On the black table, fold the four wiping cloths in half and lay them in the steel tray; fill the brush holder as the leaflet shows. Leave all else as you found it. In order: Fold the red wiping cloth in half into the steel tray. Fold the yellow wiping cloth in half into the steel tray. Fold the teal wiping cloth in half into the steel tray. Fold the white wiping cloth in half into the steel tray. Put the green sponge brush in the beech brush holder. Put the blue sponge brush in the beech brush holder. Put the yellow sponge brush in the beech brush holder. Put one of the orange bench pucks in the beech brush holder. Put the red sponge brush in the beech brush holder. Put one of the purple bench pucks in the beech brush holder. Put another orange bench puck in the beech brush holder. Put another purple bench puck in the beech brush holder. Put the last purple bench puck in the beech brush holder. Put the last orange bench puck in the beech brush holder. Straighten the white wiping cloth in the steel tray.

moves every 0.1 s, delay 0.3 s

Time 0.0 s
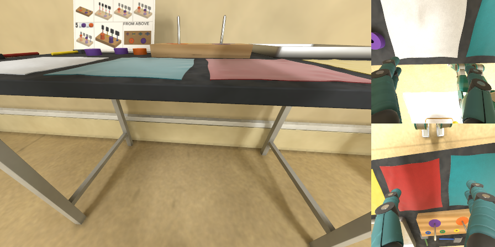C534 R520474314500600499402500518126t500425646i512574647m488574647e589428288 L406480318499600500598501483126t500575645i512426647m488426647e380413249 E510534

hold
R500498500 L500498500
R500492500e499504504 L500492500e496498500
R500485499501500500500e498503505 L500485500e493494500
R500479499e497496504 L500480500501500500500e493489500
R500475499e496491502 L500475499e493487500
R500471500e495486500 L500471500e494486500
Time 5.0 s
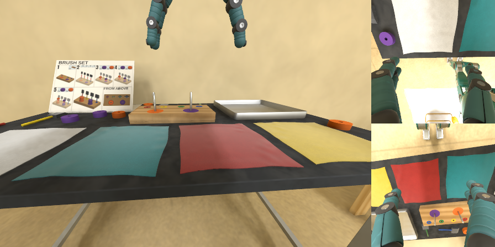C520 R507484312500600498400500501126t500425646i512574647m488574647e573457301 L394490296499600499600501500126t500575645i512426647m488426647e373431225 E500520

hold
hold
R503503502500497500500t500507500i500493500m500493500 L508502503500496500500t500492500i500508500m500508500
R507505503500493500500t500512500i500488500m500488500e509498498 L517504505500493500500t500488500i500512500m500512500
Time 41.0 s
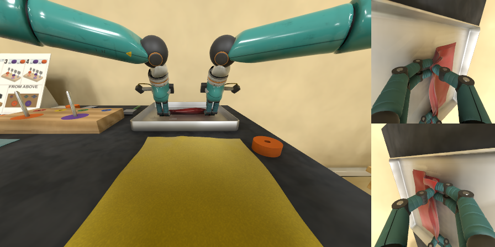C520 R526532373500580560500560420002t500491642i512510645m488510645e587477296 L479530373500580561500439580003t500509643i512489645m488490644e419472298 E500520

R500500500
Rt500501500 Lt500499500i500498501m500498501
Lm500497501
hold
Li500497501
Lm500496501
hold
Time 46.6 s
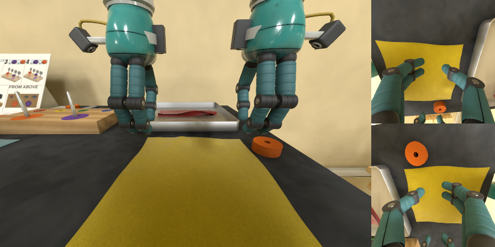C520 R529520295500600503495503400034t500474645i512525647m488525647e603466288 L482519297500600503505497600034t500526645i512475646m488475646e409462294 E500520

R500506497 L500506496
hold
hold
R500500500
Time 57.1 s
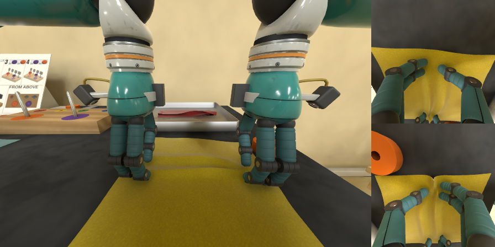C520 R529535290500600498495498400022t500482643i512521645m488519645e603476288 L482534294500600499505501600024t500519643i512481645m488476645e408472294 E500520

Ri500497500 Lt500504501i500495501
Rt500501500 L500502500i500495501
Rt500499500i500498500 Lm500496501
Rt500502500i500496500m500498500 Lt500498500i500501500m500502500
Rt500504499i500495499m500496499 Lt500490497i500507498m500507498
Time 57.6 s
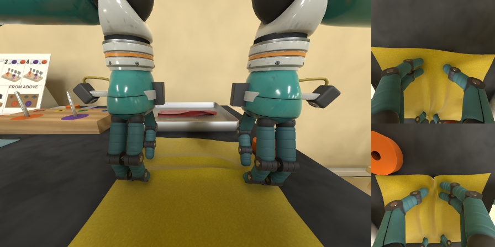C520 R529535290500600497496497400022t500481644i512521646m488519645e603476288 L482533294500600499505501600040t500529646i512472647m488473647e408472294 E500520

R500503501i500494499 L500503499t500483495i500513497m500513497
L500504500t500482494i500514496m500515496
Rt500501500i500496500m500499500 Lt500490497i500509498m500512497
Rt500499501i500498500m500500501 Lt500511504i500493503m500495502
Rt500498501m500501501 Lt500514505i500490503m500489503
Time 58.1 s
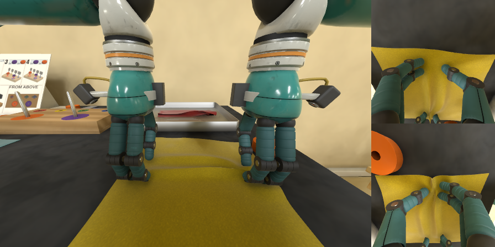C520 R529535290500600497496497400019t500483644i512520646m488517645e603476288 L482534293500600499505501600029t500522644i512477645m488476646e408472294 E500520

R500500500500500500500 L500500500i500489503m500487504
Lt500508502i500490502m500488503
R500501501 Lt500507502i500491502m500489502
Lt500506502
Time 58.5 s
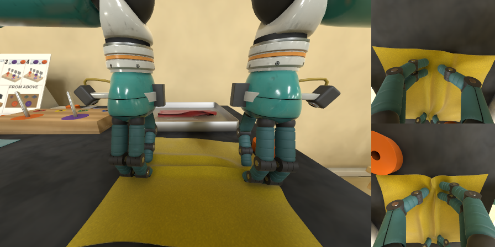C520 R529535290500600497496497400019t500483644i512520646m488516646e603476288 L482534294500600499505501600021t500520644i512482645m488481645e408472294 E500520

Lt500506502i500493502m500490502
hold
R500501500i500500501 L500503500499500500500t500503501i500498501m500498501
R500502500t500499501m500501501 Lm500499501
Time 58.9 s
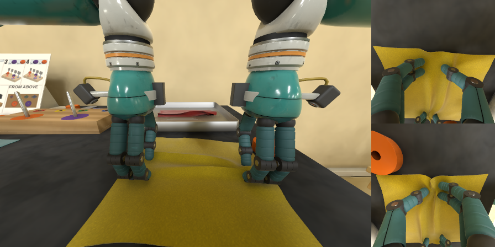C520 R529535290500600497496497400019t500482644i512518646m488517646e603476288 L482533294500600499505501600033t500525645i512475646m488474646e408472294 E500520

R500503500t500498501i500501501m500502501 L499504500499500500500i500499501m500500501
hold
Rt500503501i500497501m500496501 L500503500t500496500i500505500m500505500
Li500506500m500506500
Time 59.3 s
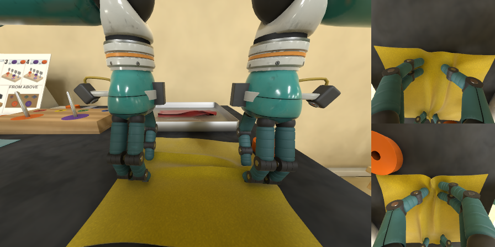C520 R529535290500600497496497400019t500482645i512518646m488517646e603476288 L482533294500600499505501600034t500525645i512475647m488473647e408472294 E500520

Ri500496501 Lt500495500m500507499
Rt500505500i500495500m500494500 Lt500494499i500506499m500504499
Rt500506500i500494500m500493500 Lt500499500i500506500m500502499
R500504501t500506499i500494499m500498499 Li500506500
R500503502t500506499i500499499
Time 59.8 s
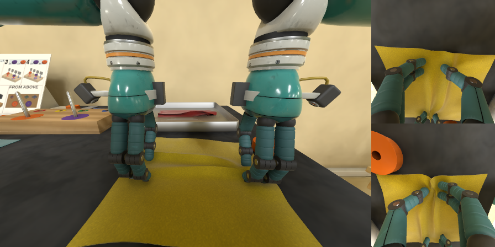C520 R529535290500600497496497400017t500483646i512517647m488516647e603476288 L482533294500600498505502600028t500523646i512479647m488476647e408472294 E500520

R500503502t500506500 L499504500i500507500
Lt500498499i500503499m500501500
Rt500501500 Lt500494498i500505498m500504499
Rt500504498i500495499m500495499 L499503501t500491497i500508497m500506498
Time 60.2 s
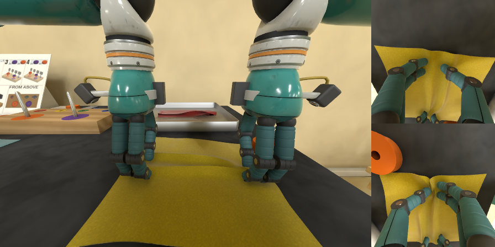C520 R529535290500600497496497400011t500487646i512516647m488514647e603476288 L482533294500600498505502600027t500524646i512482647m488477647e408472294 E500520

Rt500507496i500493498m500492498
R500503499i500493498
L500502501t500497500m500502500
R500503500 Lt500498500i500504499m500502500
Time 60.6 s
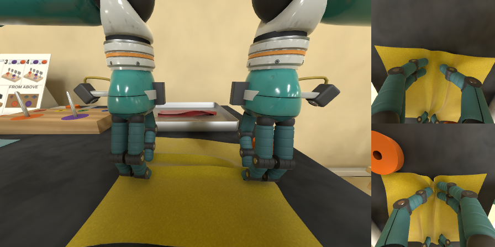C520 R529535290500600498495498400008t500490646i512515646m488515647e603476288 L482533293500600498505502600021t500520644i512483646m488480646e408472294 E500520

L500503501t500498500m500502500
Li500505499m500502500
R501503501 Lt500498499m500502500
L500504500
R500504501 Lt500498500
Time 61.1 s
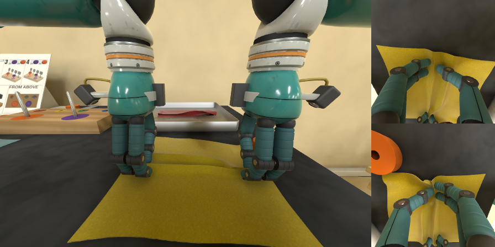C520 R529535290500600497496497400000t500494644i512510645m488511646e603476288 L482534294500600498505502600011t500514643i512488645m488484645e408472294 E500520

L500503501
hold
Lt500498500m500501500
Li500505499
hold
Lm500501500
Lt500498499
L500500501t500499500i500504500
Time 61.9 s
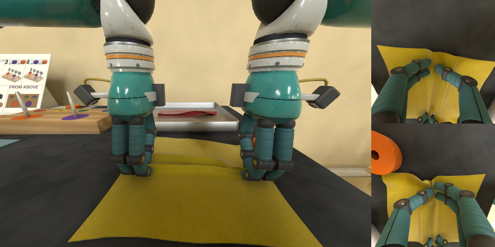C520 R529535290500600497496497400000t500494644i512510645m488511646e603476288 L482534293500600498505502600008t500512643i512489645m488486645e408472294 E500520

Lt500502501i500500501m500499501
L500498501t500511502i500488501m500491501
R501503501 L500495502t500519502i500479501m500483502
L500494503i500479501
L501494505i500487501
L501494505i500495500
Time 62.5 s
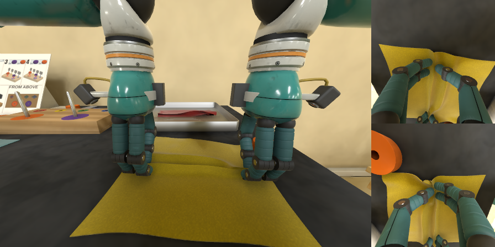C520 R529535290500600497496497400000t500494644i512510645m488511646e603476288 L482533293500600498505502600010t500514644i512489646m488485645e408472294 E500520

L501496504t500502500
L500498503
hold
hold
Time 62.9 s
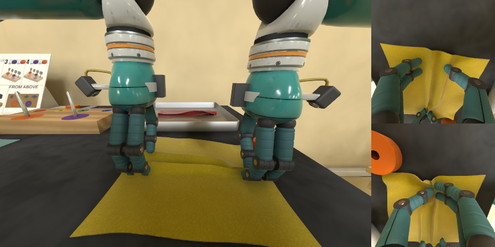C520 R529535290500600497496497400000t500494644i512510645m488511646e603476288 L482531295500600498505502600043t500531645i512470647m488470647e408470294 E500520

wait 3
L500502501
L500503502
L501505502
L501506503500500501500
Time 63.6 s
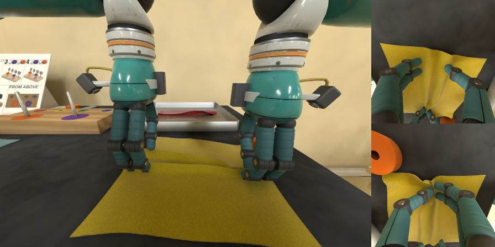C520 R529535290500600497496497400000t500494644i512510645m488511646e603476288 L482530296500600498505502600045t500532645i512470647m488470647e408470294 E500520

L500505503
L499505502
hold
hold
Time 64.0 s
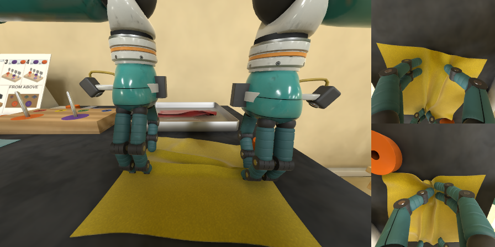C520 R529535290500600497496497400000t500494644i512510645m488511646e603476288 L482531297500600498505502600044t500531645i512470647m488470647e409471294 E500520

hold
hold
L501502501
L501504500
L500504500
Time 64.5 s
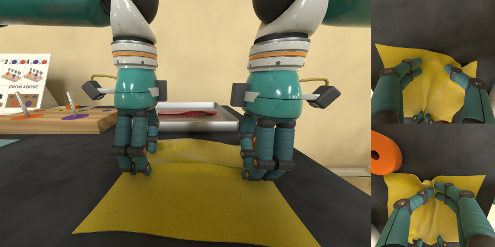C520 R529535290500600497496497400000t500494644i512510645m488511646e603476288 L482533297499600498505502600045t500532645i512470647m488470647e409471294 E500520

L500504500
L500504500
hold
hold
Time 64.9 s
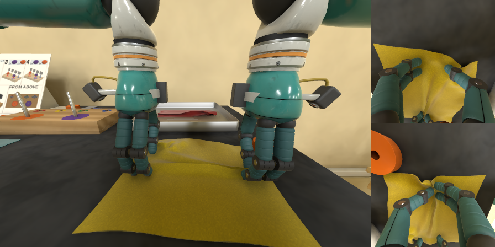C520 R529535290500600497496497400000t500494644i512510645m488511646e603476288 L482533297500600499505501600044t500531645i512470647m488470647e409472294 E500520

Lt500501501
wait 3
R500500501500500500500
Lt500501501
Lm500500499
R500501500
Lt500502501
hold
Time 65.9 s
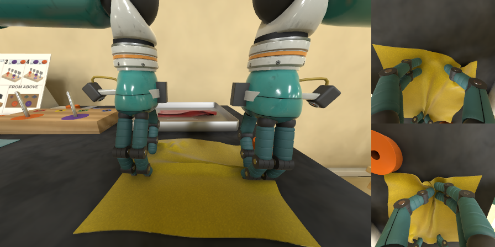C520 R529535290499600497496497400000t500494643i512510645m488510646e603476288 L482533297500600499505501600044t500531645i512470647m488470647e409472294 E500520

Rt500497501i500503501m500502500 Lm500500501
Rt500487502i500510502m500510501
Rt500481502i500514502m500514501
Rt500482501i500515501m500514501 Lt500503501
Rt500485501i500514501m500512501
Rt500489500i500512501m500509500
Rt500492500i500509501
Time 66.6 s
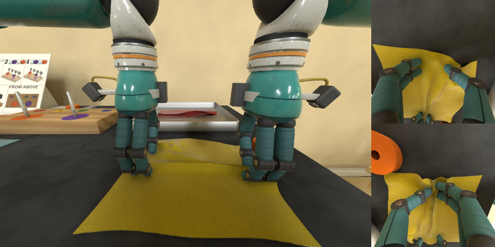C520 R529535290500600497496497400012t500486645i512514646m488516646e603476288 L482533297500600499505501600044t500531645i512470647m488470647e409472294 E500520

Rm500504500
Rt500505500i500498500m500496500
Rt500516496i500489498m500487497 Lt500503501
Rt500527491i500481495m500479494 L500503500
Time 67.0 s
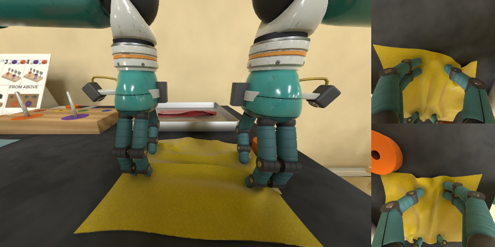C520 R529535290500600497496497400040t500471645i512527646m488528646e603476288 L482533297500600499505501600044t500531646i512470647m488470647e409472294 E500520

R500500502t500526489i500480493m500480493 L500501500t500508501i500495500m500495500
R500496503t500505498i500497499m500498499 L500498501t500518500i500487500m500487500
R500493504t500473507i500524504m500524505 L500495502t500527499i500482500m500482500
R500493504t500458509i500536506m500536506 L500494503
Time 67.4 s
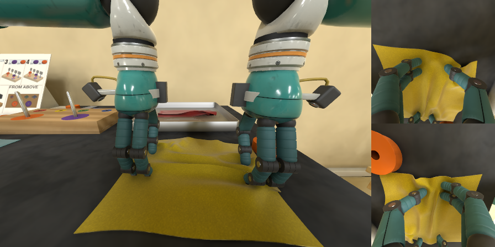C520 R529535290500600497496497400018t500484642i512519645m488517644e603476288 L482533297500600499505501600044t500531646i512470647m488470647e409472294 E500520

R500494505t500461505i500533503m500534503 L500494503t500506499
R500494505t500477501m500522500 L500494503t500497500
R499494506500501499500m500510499 L500494504t500494500
R499494506 L500494504
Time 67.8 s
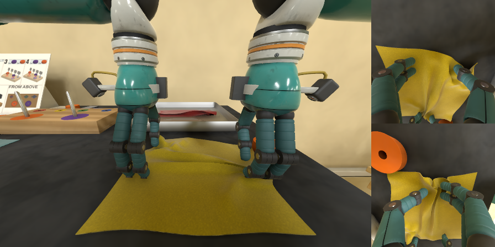C520 R529533291499600497496497400038t500473644i512529646m488528646e603475288 L482531298499600498505502600082t500554646i512455647m488455647e409471294 E500520

R499494505501500500500m500501500 L500494503
R499494505 L501494503
R500494505 L501495503
R500495504 L500496502
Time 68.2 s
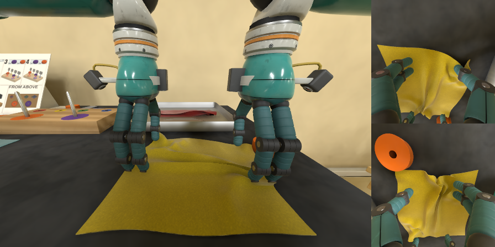C520 R528530294500600497495497400081t500451645i512548646m488549646e602473288 L482529299500600498505502600082t500551645i512452647m488452647e409469294 E500520

R500497503 L500497502
hold
hold
hold
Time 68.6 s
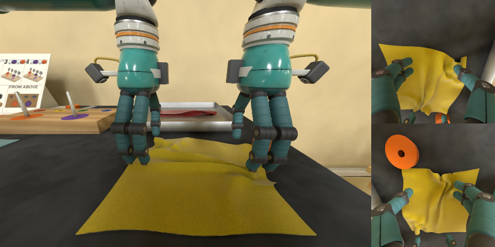C520 R528527296500600498495498400081t500450645i512548646m488549646e602472289 L482526300499600498505502600082t500550645i512452647m488452647e409468294 E500520

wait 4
R500501497t500506500i500495500m500495500
R499502494
R499503491t500505500i500495500m500495500
R499503489i500497500m500496500
R500505489499500500500t500499500i500498500
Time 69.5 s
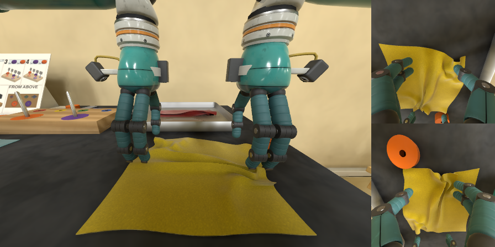C520 R528527296500600498495498400080t500451645i512548646m488548646e602471289 L482526301499600498505502600082t500550645i512452647m488452647e410468294 E500520

R500507490t500509500i500491500m500491500
R500509494t500504500i500497500m500497500
R499511498t500501500i500501500m500501500
R499510500t500496500
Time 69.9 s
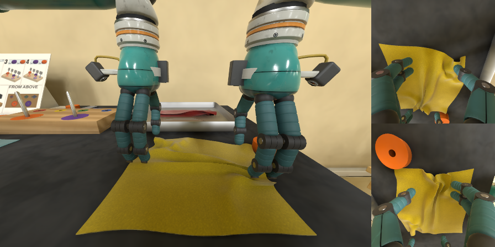C520 R528529291500600498495498400071t500455645i512543646m488543646e602473289 L482526301500600498505502600082t500550645i512452647m488452647e410468294 E500520

R500508500
hold
hold
hold
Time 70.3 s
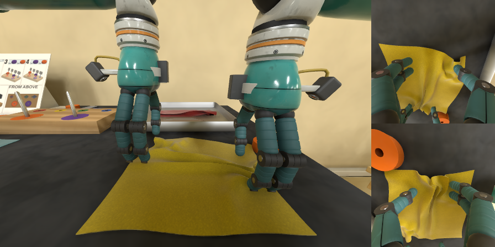C520 R528533290500600497495497400066t500458645i512541646m488541646e602475288 L482526301499600498505502600082t500550645i512452647m488452647e410468294 E500520

R500500500
R500502500
R500503500
R500503500
R500502500
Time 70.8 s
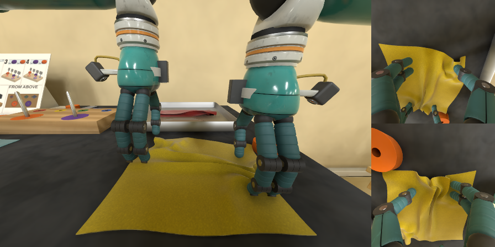C520 R528534290500600497495497400069t500457645i512542646m488542646e602476288 L482526301499600498505502600082t500550645i512452647m488452647e410468294 E500520

R500502500
R500503500
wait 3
Rt500494500i500506501m500506500
R500502500t500492500i500507501m500507500
Ri500508501m500508500
Rt500493500i500509500m500504500
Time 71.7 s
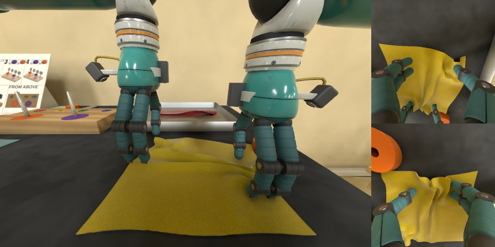C520 R528535290500600498495498400069t500457645i512542646m488543646e602476288 L482526301499600498505502600082t500550645i512452647m488452647e410468294 E500520

Ri500509500m500501500
Ri500510500m500498500
Rt500492500i500515500m500504500
Rt500492500i500515499m500504500
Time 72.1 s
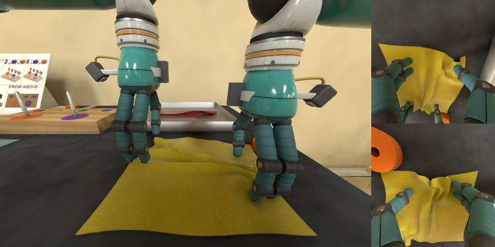C520 R528535290500600497495497400080t500450645i512544647m488549647e602476288 L482526301499600498505502600082t500550645i512452647m488452647e410468294 E500520

Rt500492500i500515499
Rt500494499
Rt500489499m500506500
Rt500489498i500498500
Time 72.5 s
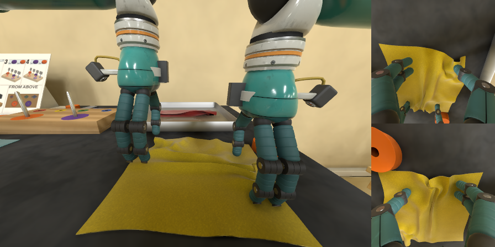C520 R528535290500600497495497400093t500445646i512559646m488552647e602477288 L482526301500600498505502600082t500550645i512452647m488452647e410468294 E500520

R501503501i500496501
Rt500493499m500504500
R500502500t500491499i500503501m500510500
Rt500491499m500511500
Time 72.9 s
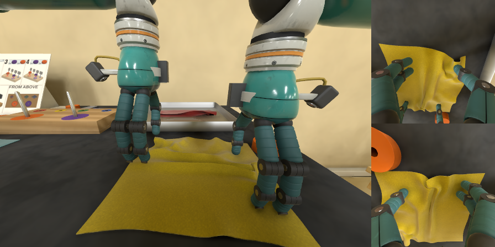C520 R528535290500600498495498400103t500438645i512561646m488556647e602477288 L482526301500600498505502600082t500550645i512452647m488452647e410468294 E500520

Ri500505500m500511499
Rt500496500
Rt500495499i500510499m500504499
Rt500497500i500512499m500502500
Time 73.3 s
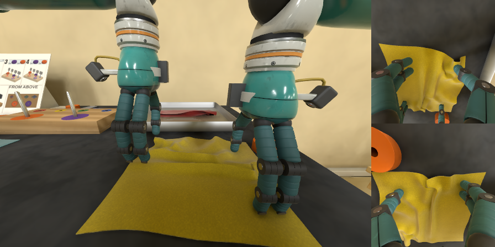C520 R528535290500600497495497400116t500430644i512561647m488564647e602477288 L482526301499600498505502600082t500550645i512452647m488452647e410468294 E500520

R501503500t500499500i500511498
Rt500501501m500499501
Rt500498501i500509498m500504501
R500502500t500499502
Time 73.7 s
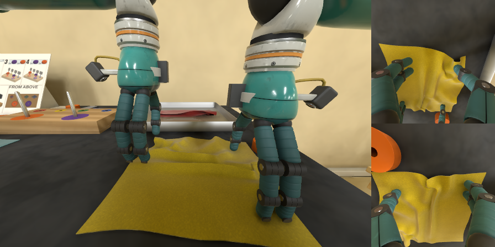C520 R528535290500600498495498400126t500426644i512571646m488570646e602477288 L482526301500600498505502600082t500550645i512452647m488452647e410468294 E500520

Rt500501502i500504500m500505500
Rt500503502i500496502
Ri500494502m500502499
hold
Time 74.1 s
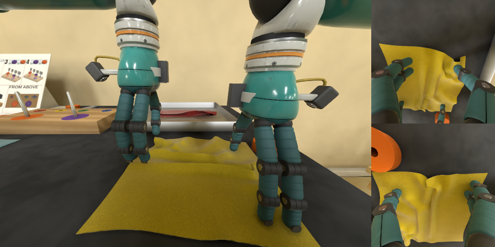C520 R528535290500600498495498400126t500426645i512580644m488573647e602477288 L482526301500600498505502600082t500550645i512452647m488452647e410468294 E500520

hold
R500499500499500500500m500499500
R500497500498500500500i500498501
R500493500t500501500i500499500
R501488500t500497499
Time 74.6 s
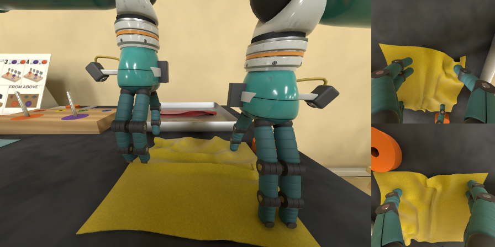C520 R528535290500600499495499400126t500427646i512575646m488575646e602476288 L482526301499600498505502600082t500550645i512452647m488452647e410468294 E500520

R501487500
R500488500
R499490500
R500492500
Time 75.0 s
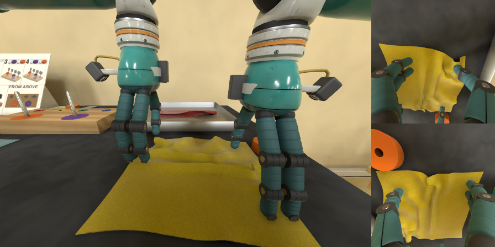C520 R528532290500600497495497400126t500428647i512573647m488574646e602475288 L482526301499600498505502600082t500550645i512452647m488452647e410468294 E500520

R500496500
hold
hold
Rt500508499i500491500m500491500 Lt500492500i500505500m500504500
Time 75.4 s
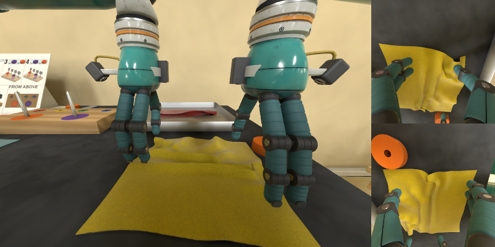C520 R528527290500600497495497400126t500425646i512574646m488574646e602472289 L482526301500600498505502600082t500550645i512452647m488452647e410468294 E500520

Rt500512499i500487500m500488500 Lt500490500
Rt500511500i500488500m500488500 Lt500496500i500505500m500504500
Rt500509500i500489500m500489500 Lt500499500i500505500m500504500
Rt500507500i500488500m500488500 Lt500498500i500505500m500505500
Rt500506500i500488500m500488500
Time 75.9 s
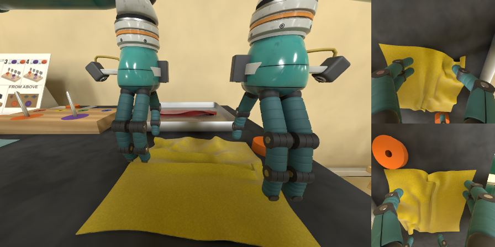C520 R528527290500600497495497400117t500432646i512566647m488566647e602472289 L482526301499600498505502600074t500545645i512454647m488454647e410468294 E500520

Rt500506500i500488500m500489500 Lt500493500i500505500m500505500
Rt500507500i500488500m500488500 Lt500499500i500501500m500502500
Rt500508500i500488500m500488500
Rt500508500i500488500m500488500
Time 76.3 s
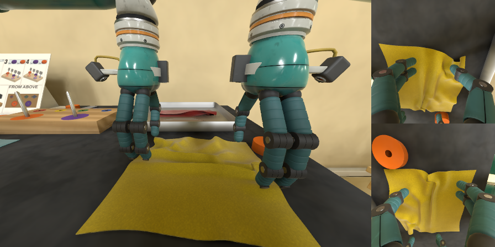C520 R528527290500600497495497400093t500442646i512552647m488553647e602472289 L482526301499600498505502600066t500542645i512460647m488459647e410468294 E500520

Rt500509500i500488500m500488500 Lt500501500
Rt500509500i500489500m500488500
Rt500509500i500495500m500495500
Rt500510500i500495500m500495500
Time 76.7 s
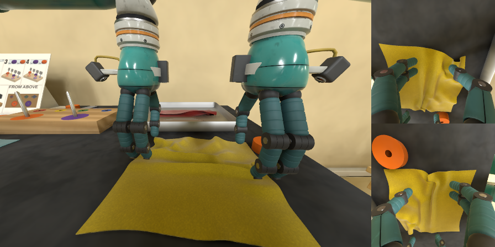C520 R528527290500600497495497400072t500450646i512539647m488539647e602472289 L482526301499600498505502600063t500541645i512461647m488461647e410468294 E500520

Rt500512500m500497500
Rt500505500i500499500m500499500
Rt500508498i500492498m500492498
Rt500504500i500499500m500499500
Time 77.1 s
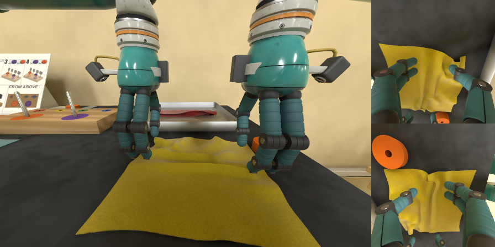C520 R528527290500600497495497400050t500462646i512529647m488530647e602472289 L482526301499600498505502600063t500541645i512461647m488461647e410468294 E500520

Rt500508498i500495499m500495499
Rt500514497i500492498m500491498
Rt500500501i500502500m500502500
Rt500497501m500504501
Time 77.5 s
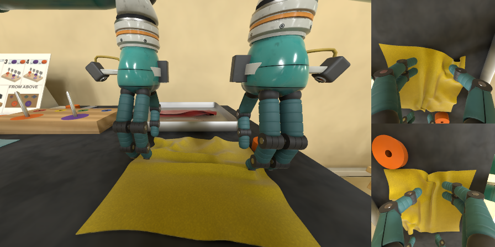C520 R528527290500600497495497400038t500470645i512524646m488525646e602472289 L482526301499600498505502600063t500541645i512461647m488461647e410468294 E500520

R500501501t500493502 L500500499
R501502503501500500500i500504501 L500501497
R501505503 L500504496500500499500
R500508502 L500508497
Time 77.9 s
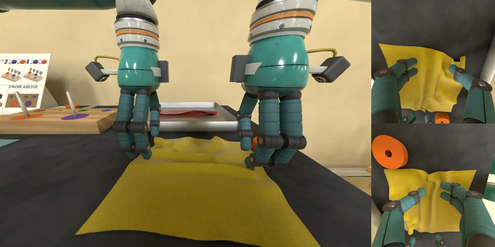C520 R528527290500600497495497400032t500475645i512523646m488524646e602472289 L482526301499600498505502600063t500541645i512461647m488461647e410468294 E500520

R500510502 L500510499
R500511501 L500511499
R500511500 L500510499
R500508500 L500508500
